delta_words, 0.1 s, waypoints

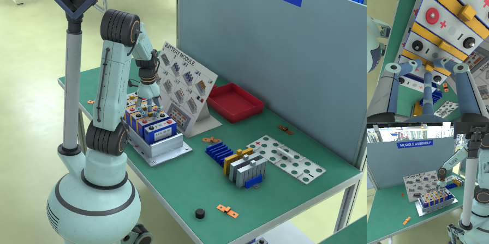R -138 1017 1576, 1 100 1, 84 -1 54, 29, tips 0 -23 146, 19 11 146, -19 11 146. Base. Camera 1153, 0 56 83, 100 0 0

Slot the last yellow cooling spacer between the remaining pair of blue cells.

R right 8 up 20 near 5 tipaway 0 close 9t500504500i497499500m503498500 B500500500
